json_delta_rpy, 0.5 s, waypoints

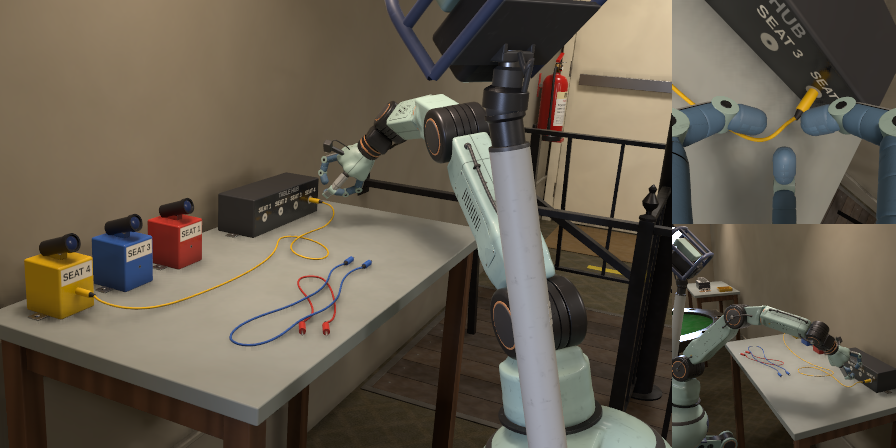R 605 -432 900, 67 -3 -74, 21 -95 23, 28, tips 0 -22 132, 19 11 132, -19 11 132. Base. Camera -238 1186 1336, 43 -86 -27, -88 -46 5

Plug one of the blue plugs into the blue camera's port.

{"arm": {"position": {"x": -61.7, "y": 92.5, "z": 28.5}, "rotation": {"roll": 11.2, "pitch": 21.5, "yaw": -16.4}, "thumb": {"thumb_x": 0.0, "thumb_y": -0.8, "thumb_z": 0.4}, "index": {"index_x": 0.0, "index_y": 0.1, "index_z": -0.1}, "middle": {"middle_x": -0.1, "middle_y": 0.1, "middle_z": -0.1}}, "base": {"forward": 0.2, "left": -0.1, "turn_left": 0.0}}
